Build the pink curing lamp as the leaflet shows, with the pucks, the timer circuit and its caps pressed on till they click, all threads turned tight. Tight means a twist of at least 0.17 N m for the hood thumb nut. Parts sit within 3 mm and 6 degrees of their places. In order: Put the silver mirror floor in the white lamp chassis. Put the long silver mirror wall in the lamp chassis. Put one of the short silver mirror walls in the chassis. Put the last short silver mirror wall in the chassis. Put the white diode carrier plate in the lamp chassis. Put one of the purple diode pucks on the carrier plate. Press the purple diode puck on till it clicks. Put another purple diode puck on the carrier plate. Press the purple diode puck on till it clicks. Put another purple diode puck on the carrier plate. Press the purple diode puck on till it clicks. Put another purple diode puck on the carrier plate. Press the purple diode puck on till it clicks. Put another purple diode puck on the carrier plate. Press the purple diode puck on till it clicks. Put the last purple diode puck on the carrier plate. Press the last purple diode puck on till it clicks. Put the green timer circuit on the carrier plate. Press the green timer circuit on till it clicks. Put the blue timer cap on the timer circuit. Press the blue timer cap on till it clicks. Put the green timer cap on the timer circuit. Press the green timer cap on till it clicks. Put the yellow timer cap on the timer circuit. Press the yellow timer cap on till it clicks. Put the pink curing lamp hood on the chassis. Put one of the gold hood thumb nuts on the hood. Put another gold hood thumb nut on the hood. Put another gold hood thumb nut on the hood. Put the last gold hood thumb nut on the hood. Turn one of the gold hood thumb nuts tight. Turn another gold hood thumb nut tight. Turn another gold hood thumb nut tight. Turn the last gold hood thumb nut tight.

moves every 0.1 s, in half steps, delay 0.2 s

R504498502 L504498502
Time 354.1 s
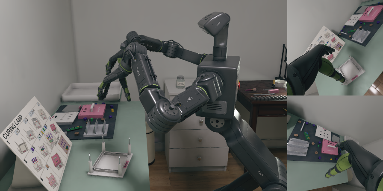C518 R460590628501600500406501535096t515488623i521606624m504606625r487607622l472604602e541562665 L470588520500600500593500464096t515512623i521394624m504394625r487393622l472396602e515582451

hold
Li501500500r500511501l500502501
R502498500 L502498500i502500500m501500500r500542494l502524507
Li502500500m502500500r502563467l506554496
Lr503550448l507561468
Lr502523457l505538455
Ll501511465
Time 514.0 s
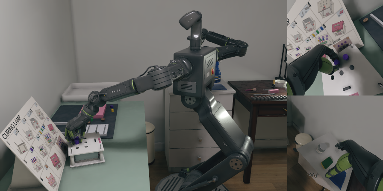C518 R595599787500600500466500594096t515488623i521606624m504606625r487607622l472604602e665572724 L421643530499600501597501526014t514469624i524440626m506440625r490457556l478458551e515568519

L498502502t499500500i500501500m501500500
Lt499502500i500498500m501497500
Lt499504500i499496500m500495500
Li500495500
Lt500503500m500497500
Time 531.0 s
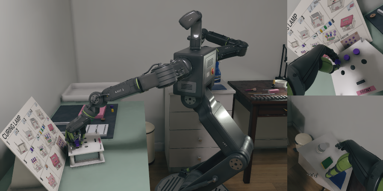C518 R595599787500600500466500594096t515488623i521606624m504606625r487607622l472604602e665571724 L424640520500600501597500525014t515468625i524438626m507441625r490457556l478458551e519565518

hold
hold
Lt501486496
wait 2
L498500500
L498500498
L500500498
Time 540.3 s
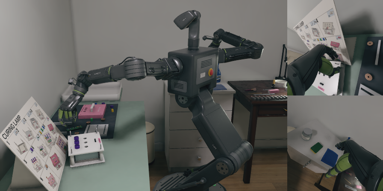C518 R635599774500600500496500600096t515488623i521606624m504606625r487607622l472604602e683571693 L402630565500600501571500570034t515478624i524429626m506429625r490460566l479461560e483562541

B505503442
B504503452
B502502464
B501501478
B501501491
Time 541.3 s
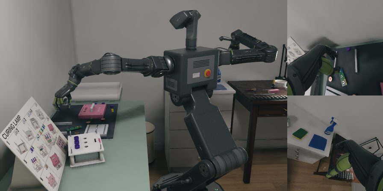C518 R661599757500600500518500598096t515488623i521606624m504606625r487607622l472604602e689572668 L388630604500600500585500553034t515478624i524429626m506429625r490460566l479461560e461562563

L438504495
L412508492
L400514493500498500500
L416534493
L442554495
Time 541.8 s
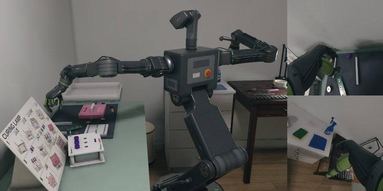C518 R661599757500600500518500598096t515488623i521606624m504606625r487607622l472604602e689572668 L370632603501600501585499553034t515478624i524429626m506429625r490460566l479461560e453570571

L470556497
L492544499
L500524502
hold
L500500502
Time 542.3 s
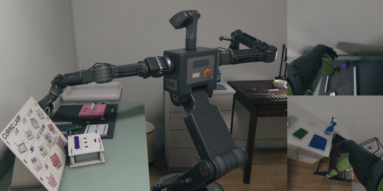C518 R661599757500600500518500598096t515488623i521606624m504606625r487607622l472604602e689572668 L362645602501600501584499554034t515478624i524429626m506429625r490460566l479461560e449577577

hold
hold
hold
L499518512
L498538520500498500500
L498540518
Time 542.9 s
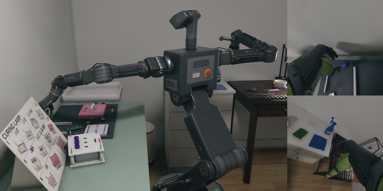C518 R661599757500600500518500598096t515488623i521606624m504606625r487607622l472604602e689572668 L362646602500600501584499554034t515478624i524429626m506429625r490460566l479461560e448578578

L499532510
L499528506
L500522502t500494500i500506500m500505500
L502510502
L502502502t500494500i500506500m500505500
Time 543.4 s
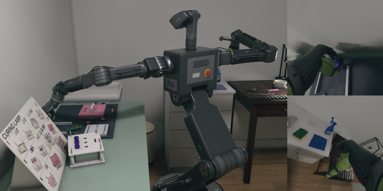C518 R661599757500600500518500598096t515488623i521606624m504606625r487607622l472604602e689572668 L362656605500600501584499555032t515477624i524430626m506430625r490460566l479461560e446582581

Lt500495500i500506500m500505500
Lt500496500i500506500m500505500
Lt500496500i500506500m500505500
Lt500501500i500501500m500505500
Lm500505500
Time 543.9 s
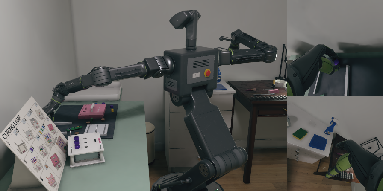C518 R661599757500600500518500598096t515488623i521606624m504606625r487607622l472604602e689572668 L362656605500600501584499555017t515470625i524439626m506438625r490460566l479461560e446582581

Lt501495499i499505499m500501500
Lt501488497i499507498m500501498r500500498l500500498
Lm500501498r500500497
L500494502t501489497i499506498m500503498l501500497
L500484502r500500497
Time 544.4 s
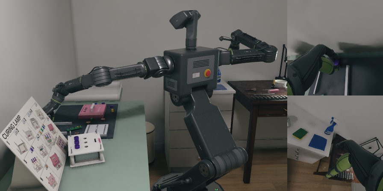C518 R661599757500600500518500598096t515488623i521606624m504606625r487607622l472604602e689572668 L362656605500600501584499555015t514470624i524440626m506439625r490460564l479461558e446582581

L500468502i499507498r500500497l501499497
L500452502m500504499r500500497
L500432502r500500497l500500498
L504416504500502500500t502489498r500500497l500500498
L517414515500512500500l500500498
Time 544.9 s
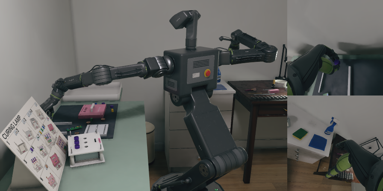C518 R661599757500600500518500598096t515488623i521606624m504606625r487607622l472604602e689572668 L362646605500600501584499555014t514469624i525440626m506440625r490460560l479460555e448578579

L532424529498524500500t502489497r500499498l500499498
L548454544498538500500t502488496i498508497m500504498
L561484556500550500500t503487496i498509497m500505498r499499499l500499499
L567498560500554500500r499499499l500499499e531474463
L569500560500552498500e529480468
